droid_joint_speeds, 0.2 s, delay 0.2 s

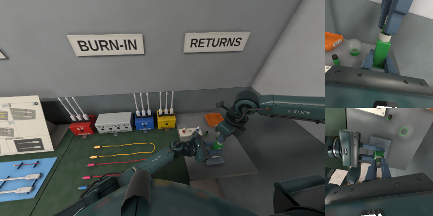R joints 106 75 -122 125 -97 73 28, 348 -316 152, 0 0 -100, 38 -93 0, 13. L joints 31 -14 -67 53 -64 31 -98, 347 -319 77, -5 -99 -14, -100 5 0, 27. Torso joints 457. Base. Camera 112 -13 591, 73 -12 -67, -16 -99 0

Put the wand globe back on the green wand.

[0.01, 0.00, 0.00, 0.00, 0.01, 0.01, 0.00, 0.73, 0.00, 0.00, 0.00, 0.00, 0.00, 0.00, 0.00, 0.81, 0.000, 0.000, 0.000, 0.00]
